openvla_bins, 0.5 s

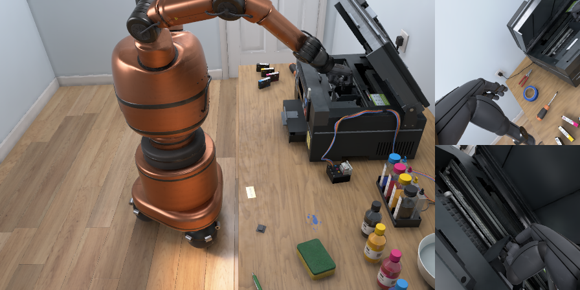R 440 -199 1305, 27 76 60, 96 -25 -12, 0, tips 18 37 68, 14 41 105, 5 36 62, -8 34 56. L 216 -644 1497, 7 79 61, -100 3 8, 81, tips 13 10 103, 18 -89 104, 3 -89 105, -11 -90 102. Camera 855, -7 -79 -61

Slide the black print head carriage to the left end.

132 80 190 128 128 128 0 128 128 128 128 128 128 128 128 128 128 128 128 128 128 128 128 128 128 255 128 128 128 128 128 128 128 128 128 128 128 128
